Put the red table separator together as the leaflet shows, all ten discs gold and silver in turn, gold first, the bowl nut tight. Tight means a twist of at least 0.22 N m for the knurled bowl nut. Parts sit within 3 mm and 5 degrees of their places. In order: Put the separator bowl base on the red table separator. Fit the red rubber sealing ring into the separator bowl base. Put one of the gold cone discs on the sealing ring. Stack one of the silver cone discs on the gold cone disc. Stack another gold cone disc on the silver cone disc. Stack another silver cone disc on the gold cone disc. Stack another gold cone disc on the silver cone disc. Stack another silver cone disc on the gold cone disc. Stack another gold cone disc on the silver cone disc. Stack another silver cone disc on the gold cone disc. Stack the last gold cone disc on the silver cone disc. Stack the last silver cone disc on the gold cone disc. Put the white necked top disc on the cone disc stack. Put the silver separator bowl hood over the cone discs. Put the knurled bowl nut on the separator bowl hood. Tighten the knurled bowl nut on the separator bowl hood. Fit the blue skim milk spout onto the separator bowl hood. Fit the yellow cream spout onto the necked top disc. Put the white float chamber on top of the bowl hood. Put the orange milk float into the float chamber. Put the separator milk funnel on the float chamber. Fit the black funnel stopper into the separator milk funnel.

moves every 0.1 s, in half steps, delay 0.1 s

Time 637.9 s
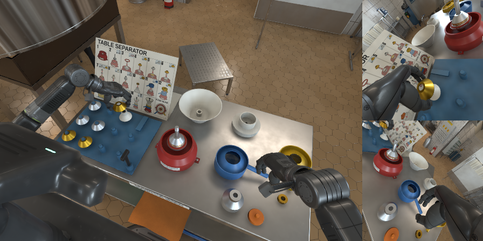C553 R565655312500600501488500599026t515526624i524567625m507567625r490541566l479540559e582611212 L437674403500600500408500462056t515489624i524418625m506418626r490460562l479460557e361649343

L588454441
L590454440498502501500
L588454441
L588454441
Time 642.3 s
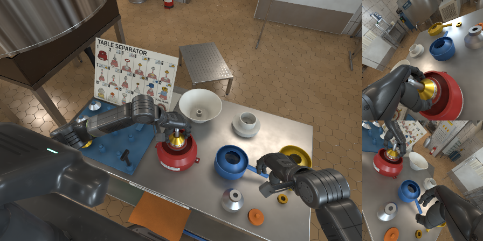C553 R565655312500600501488499599026t515526624i524567625m507567625r490541566l479540559e582611212 L498673361499600499407499463056t515489624i524418625m506418626r490460562l479460557e404657351

Lt500502500i500498500m500498500
Lt500503500i500497500m500497500
Lt500503500i500496500m500496500
Lt500504500i500495500m500495500r500500502l500500501
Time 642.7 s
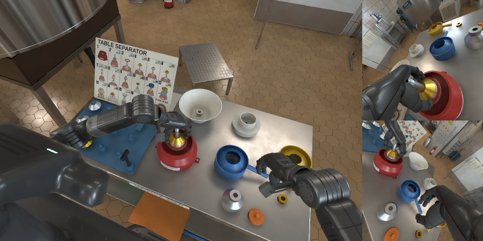C553 R565655312500600501488499599026t515526624i524567625m507567625r490541566l479540559e582611212 L498673361499600499407499463060t515491624i524416625m506416626r490460562l479460557e404657351

Ll500500502
Lr500500502l500501502
Lr500500502
L497484499
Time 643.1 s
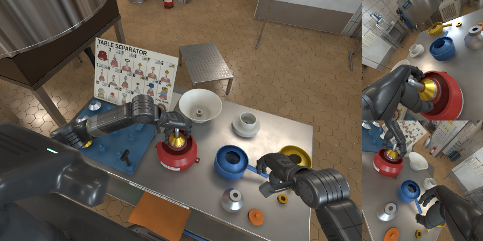C553 R565655312500600501488499599026t515526624i524567625m507567625r490541566l479540559e582611212 L498673361499600500407499463068t515495625i524411625m506411626r491460565l478461559e404657351

L497462499l500500501
L498436501
L500418500
L490410502
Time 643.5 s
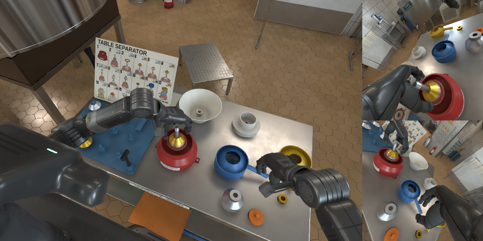C553 R565655312500600501488499599026t515526624i524567625m507567625r490541566l479540559e582611212 L498664362499600500407499462069t515495625i524411625m506411626r491460566l478461560e406654353

L475412506
L449434517
L420472527
L402508535
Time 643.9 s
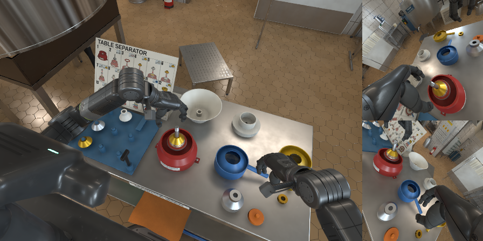C553 R565655312500600501488499599026t515526624i524567625m507567625r490541566l479540559e582611212 L491649364499600500407499462069t515495625i524411625m506411626r491460566l478461560e406646358

L397530535
L401540533
L404544534
L406544534
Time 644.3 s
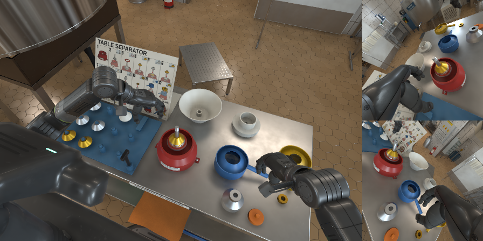C553 R565655313500600501488499599026t515526624i524567625m507567625r490541566l479540559e582611212 L470655372500600500407499463069t515495625i524411625m506411626r491460566l478461560e385649354

L404544534
L402544535
L402546535
L402546535
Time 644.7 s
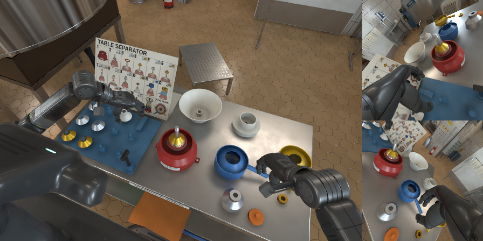C553 R565655312500600501488499599026t515526624i524567625m507567625r490541566l479540559e582611212 L449665379499600500407499463069t515495625i524411625m506411626r491460566l478461560e365650345

L406544534502500499500
L406544534
L404544534
L404544534
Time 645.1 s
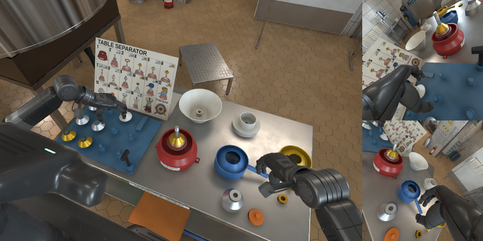C553 R565655312500600501488499599026t515526624i524567625m507567625r490541566l479540559e582611212 L432674385500600500407500463069t515495625i524411625m506411626r491460566l478461560e349647335

L404544534
L416542532
L438536522
L461526515
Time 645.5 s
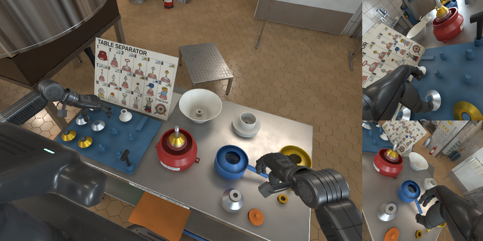C553 R565655312500600501488499599026t515526624i524567625m507567625r490541566l479540559e582611212 L410684393500600500407500463069t515495625i524411625m506411626r491460566l478461560e340642327

L483512507
hold
hold
hold
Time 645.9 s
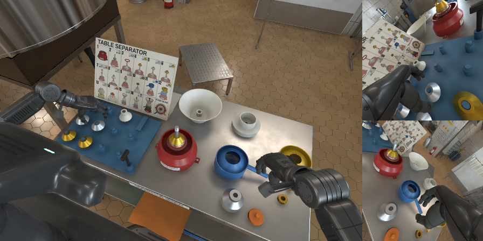C553 R565655312500600501488499599026t515526624i524567625m507567625r490541566l479540559e582611212 L407687395500600500407500463069t515495625i524411625m506411626r491460566l478461560e339642326

hold
L502498499
L504498498
hold
hold
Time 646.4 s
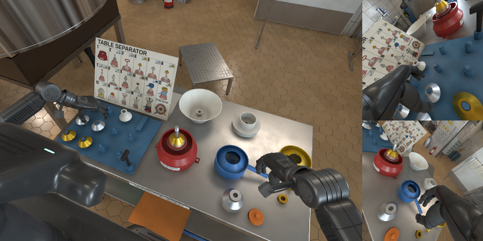C553 R565655312500600501488499599026t515526624i524567625m507567625r490541566l479540559e582611212 L407687394500600500407500463069t515495625i524411625m506411626r491460566l478461560e339642326

hold
L500514500
L498528501
L497536499
L497536499
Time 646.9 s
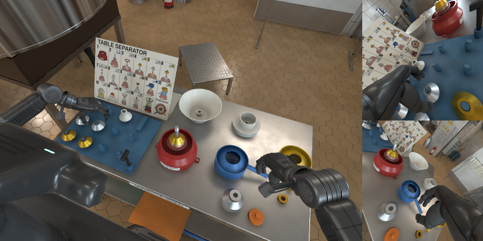C553 R565655312500600501488499599026t515526624i524567625m507567625r490541566l479540559e582611212 L407690394500600500407500463069t515495625i524411625m506411626r491460566l478461560e339643325

L498532501
L498526501500498500500
L500514500
hold
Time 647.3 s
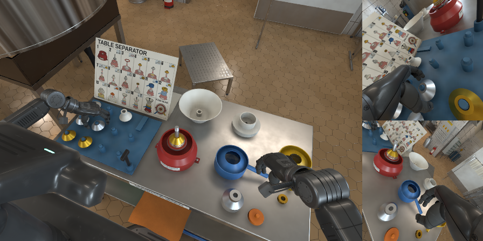C553 R565655312500600501488499599026t515526624i524567625m507567625r490541566l479540559e582611212 L407696395500600500407500462069t515495625i524411625m506411626r491460566l478461560e340646325

L500500500
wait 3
L499496498t500495500i500505500m500505500
hold
Li500505500m500505500
